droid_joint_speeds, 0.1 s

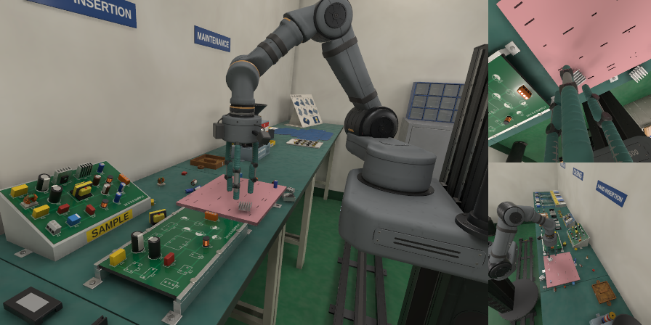R joints 66 -96 25 108 -15 55 2, 423 26 71, -1 0 -100, 22 -97 0, 52. Torso joints 662. Base. Camera 152 669 353, 36 -89 -28, -92 -39 5

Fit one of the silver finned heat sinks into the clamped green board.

[0.03, -0.08, 0.02, 0.07, 0.03, -0.10, 0.08, 0.60, 0.000, 0.000, 0.000, 0.00]
